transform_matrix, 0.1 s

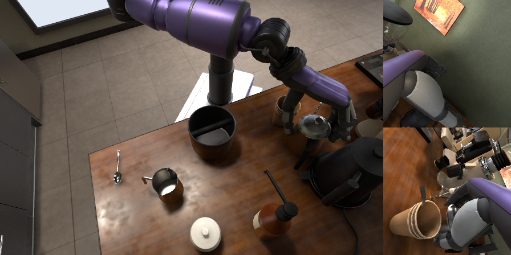R 576 498 86, 35 21 -91, -37 93 7, 94, tips 27 25 218, 37 145 219, 7 144 219, -22 137 213, -48 155 191. L 612 605 516, 92 -10 -37, -5 -99 13, 168, tips 26 19 216, 37 -182 218, 7 -183 219, -22 -184 213, -49 -181 180. Camera 1045 343 721, -45 -28 -85, -41 91 -8
right matrix: -0.858 -0.371 0.355 0.576 -0.313 0.926 0.212 0.498 -0.407 0.071 -0.911 0.086; gripper: 0.094; thumb: 0.027 0.025 0.218; index: 0.037 0.145 0.219; middle: 0.007 0.144 0.219; ring: -0.022 0.137 0.213; little: -0.048 0.155 0.191
left matrix: 0.383 -0.055 0.922 0.612 0.104 -0.989 -0.102 0.605 0.918 0.135 -0.373 0.516; gripper: 0.168; thumb: 0.026 0.019 0.216; index: 0.037 -0.182 0.218; middle: 0.007 -0.183 0.219; ring: -0.022 -0.184 0.213; little: -0.049 -0.181 0.180

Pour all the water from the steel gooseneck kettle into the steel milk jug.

right matrix: -0.858 -0.371 0.354 0.576 -0.313 0.926 0.213 0.499 -0.407 0.072 -0.911 0.086; gripper: 0.075; thumb: 0.028 0.050 0.215; index: 0.037 0.131 0.219; middle: 0.007 0.136 0.218; ring: -0.022 0.140 0.213; little: -0.048 0.156 0.191
left matrix: 0.382 -0.055 0.923 0.612 0.104 -0.989 -0.102 0.605 0.918 0.135 -0.372 0.516
